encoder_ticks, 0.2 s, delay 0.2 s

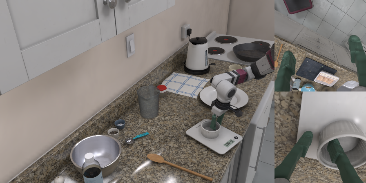R joints -17 49 121 -142 93 -103, 251 -354 961, 8 -15 -98, 87 50 -1, 30. L joints 62 92 139 145 -115 81, 270 288 1355, 0 0 -100, 0 100 0, 100. Torso joints 925. Camera 798 645 1803, -15 -85 -50, -98 20 -6
1855,2609,3422,429,3101,882,30,2749,3095,3628,3698,738,2971,100,925

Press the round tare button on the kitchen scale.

1862,2638,3455,458,3124,916,30,2748,3096,3628,3698,739,2969,100,925
